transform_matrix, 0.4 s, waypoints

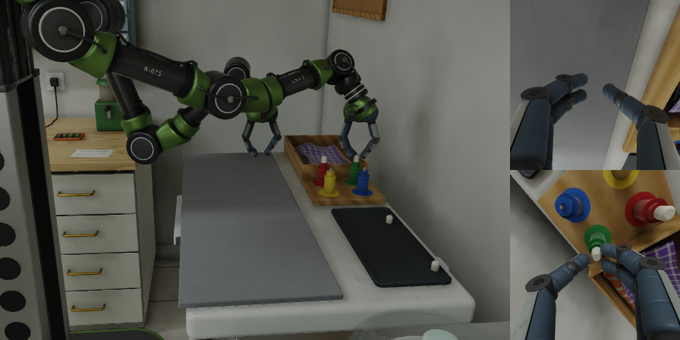R 779 2 108, 2 -4 -100, -87 50 -3, 13, tips 0 -15 146, 12 15 147, -12 15 146. L 530 122 80, 0 0 -100, 100 1 0, 19, tips 0 18 145, 12 -17 146, -12 -17 146. Base. Camera 342 -1245 513, 12 93 -34, 99 -12 2
right matrix: -0.501 -0.865 0.016 0.779 -0.865 0.500 -0.040 0.002 0.027 -0.034 -0.999 0.108; gripper: 0.013; thumb: 0.000 -0.015 0.146; index: 0.012 0.015 0.147; middle: -0.012 0.015 0.146
left matrix: -0.012 1.000 0.001 0.530 1.000 0.012 0.000 0.122 0.000 0.001 -1.000 0.080; gripper: 0.019; thumb: 0.000 0.018 0.145; index: 0.012 -0.017 0.146; middle: -0.012 -0.017 0.146
base: 0.000 0.000 0.000

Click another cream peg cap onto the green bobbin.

right matrix: -0.501 -0.865 -0.004 0.776 -0.865 0.501 -0.003 0.004 0.005 0.002 -1.000 0.117; gripper: 0.005; thumb: 0.000 -0.010 0.145; index: 0.012 0.010 0.146; middle: -0.012 0.010 0.146
left matrix: -0.012 1.000 0.001 0.530 1.000 0.012 0.002 0.122 0.002 0.001 -1.000 0.080
